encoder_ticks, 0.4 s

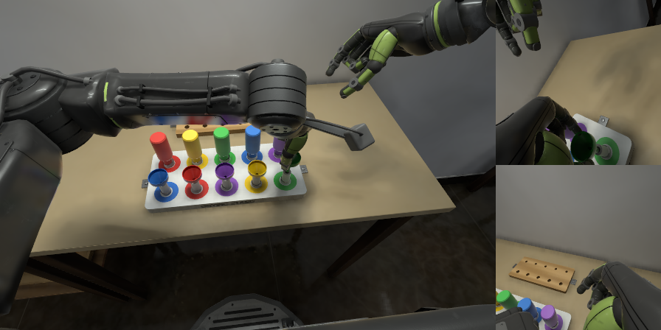R joints 76 69 -50 115 93 -71 59, 455 -211 239, -8 58 -81, 100 1 -8, 37, tips 15 11 125, 15 82 125, 6 44 74, -10 40 66, -22 39 59. L joints 89 5 -84 107 59 -84 67, 390 -128 114, -2 5 -100, -82 57 4, 23, tips 15 -20 124, 15 -70 125, 7 -45 63, -10 -42 56, -22 -42 51. Torso joints 345. Base. Camera 96 -10 486, 60 -6 -80, -10 -99 0
2918,2830,1478,3358,3109,1236,2718,37,15,11,125,15,82,125,6,44,74,-10,40,66,-22,39,59,3066,2100,1095,3267,2715,1092,2816,23,15,-20,124,15,-70,125,7,-45,63,-10,-42,56,-22,-42,51,345,0,0,2048

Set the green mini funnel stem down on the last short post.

2918,2830,1478,3358,3109,1237,2718,37,15,11,124,15,82,125,6,44,74,-10,40,66,-21,39,59,3058,2105,1093,3267,2707,1101,2816,8,15,-29,123,16,-60,124,7,-44,63,-10,-42,56,-22,-42,51,345,0,0,2048
